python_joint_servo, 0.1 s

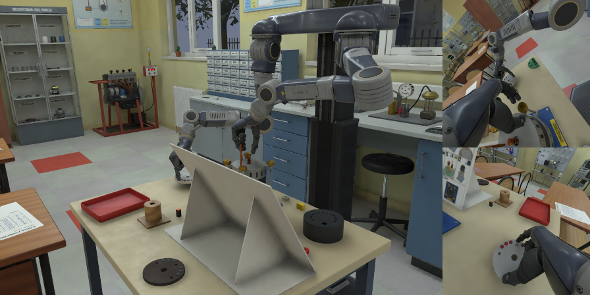R joints -7 10 35 84 34 -76 -35, 473 -225 866, -7 38 -92, 98 18 0, 54, tips 15 1 125, 16 93 126, 7 45 63, -10 43 56, -22 41 51. L joints 42 73 -104 110 78 -47 -15, 365 13 1001, 1 0 -100, -13 99 0, 33, tips 15 -23 124, 23 -71 125, 7 -71 125, -10 -40 66, -22 -39 60. Torso joints 699. Base. Camera 1138 953 1360, -55 -79 -28, -81 58 -3
right.servo_j([-0.119, 0.172, 0.616, 1.469, 0.593, -1.319, -0.614])
right.gripper.move(0.054)
right.move_thumb(0.015, 0.001, 0.125)
right.move_index(0.016, 0.093, 0.126)
right.move_middle(0.007, 0.045, 0.063)
right.move_ring(-0.010, 0.043, 0.056)
right.move_little(-0.022, 0.041, 0.051)
left.servo_j([0.729, 1.271, -1.808, 1.915, 1.358, -0.828, -0.266])
left.gripper.move(0.033)
left.move_thumb(0.015, -0.023, 0.124)
left.move_index(0.023, -0.071, 0.125)
left.move_middle(0.007, -0.071, 0.125)
left.move_ring(-0.010, -0.040, 0.066)
left.move_little(-0.022, -0.039, 0.060)
torso.move(0.699)
base.move(0.000, 0.000, 0.000)

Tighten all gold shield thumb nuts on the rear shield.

right.servo_j([-0.119, 0.172, 0.616, 1.470, 0.593, -1.320, -0.613])
right.gripper.move(0.039)
right.move_thumb(0.016, 0.028, 0.124)
right.move_index(0.017, 0.065, 0.125)
right.move_ring(-0.011, 0.043, 0.057)
right.move_little(-0.021, 0.041, 0.051)
left.servo_j([0.729, 1.272, -1.807, 1.916, 1.358, -0.829, -0.266])
left.move_little(-0.021, -0.039, 0.060)
